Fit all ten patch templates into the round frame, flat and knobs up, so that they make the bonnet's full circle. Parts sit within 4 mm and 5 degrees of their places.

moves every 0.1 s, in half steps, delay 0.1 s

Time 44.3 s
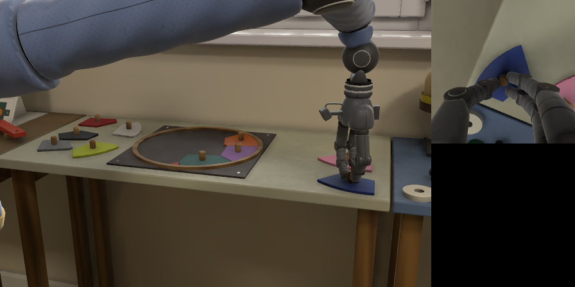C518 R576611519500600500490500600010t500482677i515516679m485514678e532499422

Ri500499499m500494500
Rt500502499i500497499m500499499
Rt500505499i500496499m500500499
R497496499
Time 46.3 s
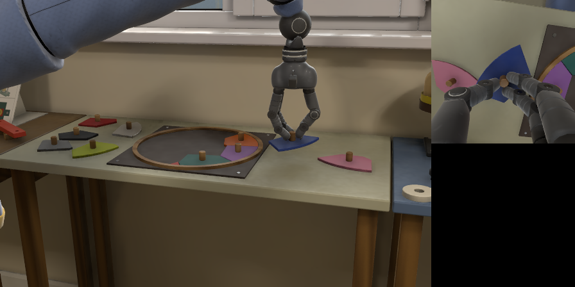C518 R543596560500600499400501510006t500484677i515515679m485509677e524480459

R428498584501418502500e473482582
R428496584502418499500e469484584
R429496586502418499500e467484583
R431496585502418499500e463484585
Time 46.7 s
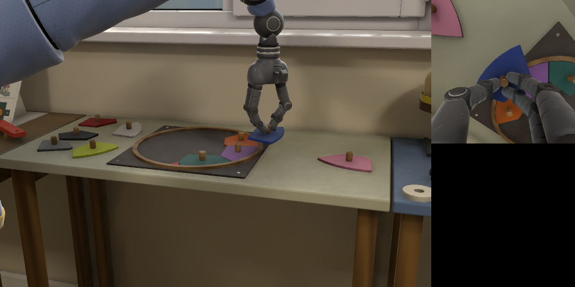C518 R528596578500600500413500452006t500484677i515515679m485509677e517475477

R430496583500420500500e468502582
R431496585500418500500e472514580
R431498585502418499500
R428498584502418499500
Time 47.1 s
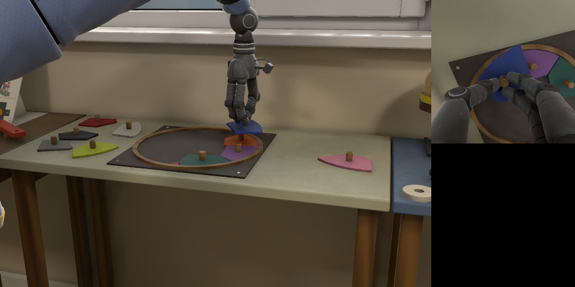C518 R514596596500600499455499411006t500484677i515515679m485509677e509475494

R428496584502420499500
R436500578502426499500e460516576
R443508569500434500500e467526567
R460526548500452500500e477528552
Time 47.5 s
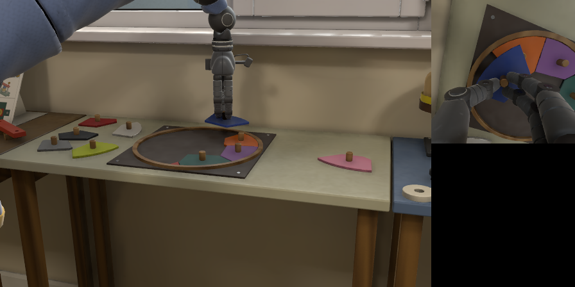C518 R501597613500600500510500400006t500484677i515515679m485509677e499475510

R476538527502472499500e487526535
R489536509
R496524500
R497512499501500502500
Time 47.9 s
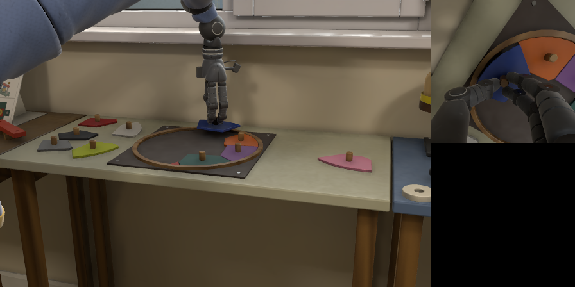C518 R497604619500600500527500404006t500484677i515515679m485509677e498479514

hold
hold
hold
R498498501498502497500
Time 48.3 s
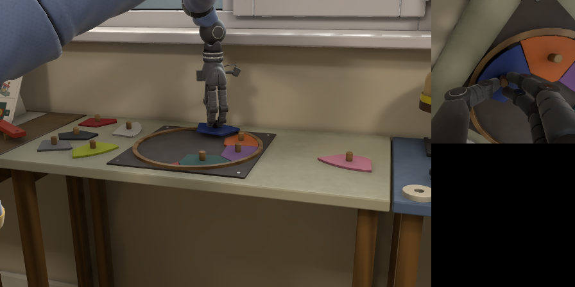C518 R496605619499600500528500404006t500484677i515515679m485509677e498480514

R498500504497502495500
R496502505496500493500
R497504502497500495500
R497506499498500497500
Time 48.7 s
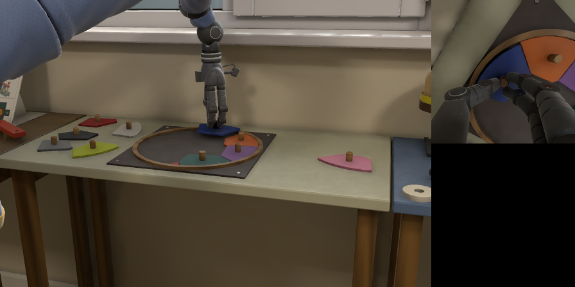C518 R496606619503600498527497404006t500484677i515515679m485509677e496480518

R499510498
R500508500
R501504502500502500500
R501500502
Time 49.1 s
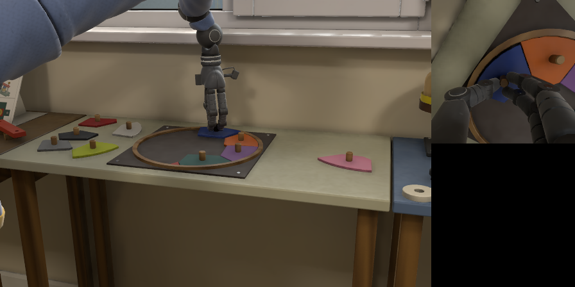C518 R497608619503600497527497404006t500484677i515515679m485509677e496481518

R501500502499502498500
R500500500
R497500499
R497500499
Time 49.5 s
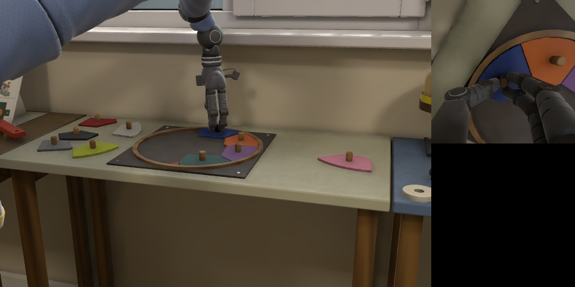C518 R498609620504600497526496403006t500484677i515515679m485509677e495481519

hold
hold
hold
R497498499t500502499i500498499
Rt500499500i500499500
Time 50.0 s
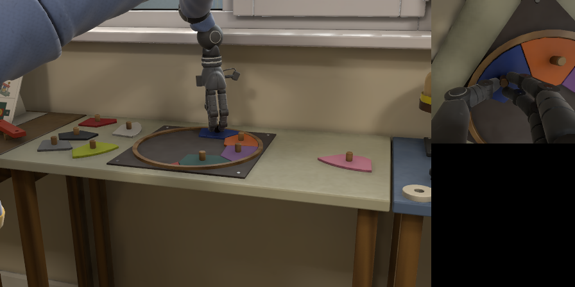C518 R498609620504600497526496403006t500484677i515515679m485509677e495482519

Rt500498500i500501500m500502500
R497498499t500497500i500503500m500503500
Rt500496500i500504500m500505500
R497494499t500493500i500507500m500512501
